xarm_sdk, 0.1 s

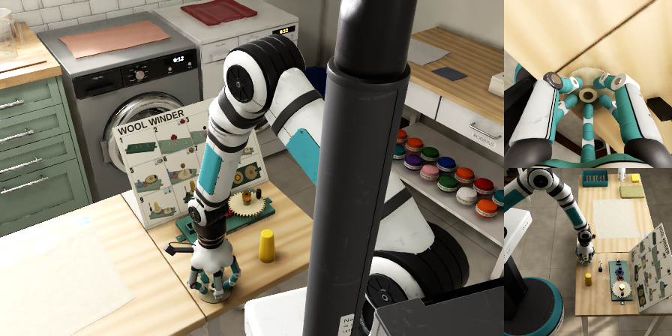R 478 208 20, 0 0 -100, 32 -95 0, 39, tips 0 -28 146, 26 -9 147, 16 22 146, -16 23 146, -26 -9 147. Base. Camera -313 341 960, 77 -23 -59, -28 -96 0
arm.set_servo_cartesian([478.2, 208.0, 20.1, 179.9, 0.0, 18.7])
arm.set_gripper_position(211)
arm.move_thumb(0.0, -27.7, 146.4)
arm.move_index(26.2, -8.6, 146.8)
arm.move_middle(16.3, 21.9, 146.3)
arm.move_ring(-16.0, 22.7, 146.2)
arm.move_little(-25.8, -8.6, 146.7)
base.move(0.0, 0.0, 0.0)

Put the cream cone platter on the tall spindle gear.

arm.set_servo_cartesian([478.1, 207.8, 19.0, 179.9, 0.0, 18.7])
arm.set_gripper_position(172)
arm.move_thumb(0.0, -22.7, 146.4)
arm.move_index(21.2, -6.6, 146.8)
arm.move_middle(13.3, 18.9, 146.2)
arm.move_ring(-14.0, 19.7, 146.2)
arm.move_little(-20.8, -6.6, 146.7)
